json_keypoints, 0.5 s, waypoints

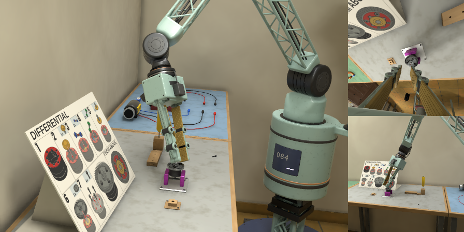R 861 -18 108, 15 49 -86, -98 -6 -21, 33. Base. Camera 1839 758 584, -74 -61 -28, -65 76 7
{"arm": {"points": [843.0, -77.3, 210.6, 887.2, -16.5, 113.3, 835.0, -19.9, 102.2]}, "base": [0.0, 0.0, 0.000]}

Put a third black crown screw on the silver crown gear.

{"arm": {"points": [841.8, -81.7, 229.8, 890.9, -20.4, 133.6, 828.4, -24.5, 120.4]}}
